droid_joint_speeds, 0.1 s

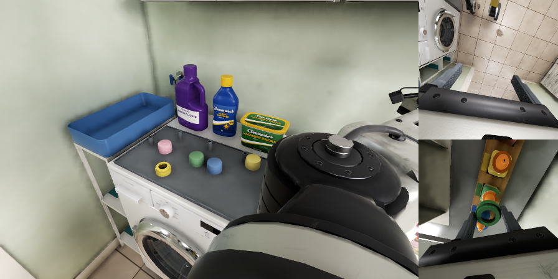R joints 89 132 -86 32 -92 92 -127, -201 -737 182, 0 0 -100, 45 -89 0, 54. L joints 152 29 -120 90 -39 97 -130, 379 140 451, 0 0 -100, 0 100 0, 110. Torso joints 472. Base. Head -63 34. Camera 80 -79 513, 37 -74 -56, -89 -45 0

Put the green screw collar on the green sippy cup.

[0.19, 0.05, -0.17, 0.33, -0.04, -0.11, 0.28, 0.64, 0.00, -0.01, 0.00, -0.01, 0.00, 0.00, 0.00, 0.00, 0.000, 0.000, 0.000, 0.00, 0.00, 0.00]
